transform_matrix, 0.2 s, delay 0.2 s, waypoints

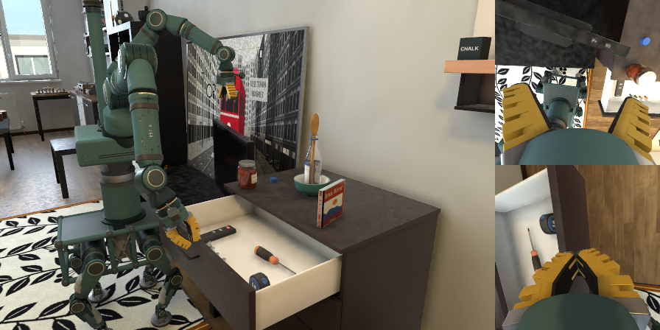R 128 -750 194, 41 -27 -87, -91 -15 -38, 0. L 532 -74 491, 0 0 -100, 0 -100 0, 87. Camera -99 -1577 653, 42 86 -28, 90 -44 -1
right matrix: 0.032 -0.913 0.407 0.128 -0.950 -0.154 -0.270 -0.750 0.309 -0.378 -0.872 0.194; gripper: 0.000
left matrix: 1.000 0.000 0.000 0.532 0.000 -1.000 -0.001 -0.074 0.000 0.001 -1.000 0.491; gripper: 0.087

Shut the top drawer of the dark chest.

right matrix: 0.056 -0.778 0.626 0.115 -0.938 -0.255 -0.233 -0.755 0.341 -0.574 -0.744 0.104
left matrix: 1.000 0.000 0.000 0.531 0.000 -1.000 0.000 -0.074 0.000 0.000 -1.000 0.491
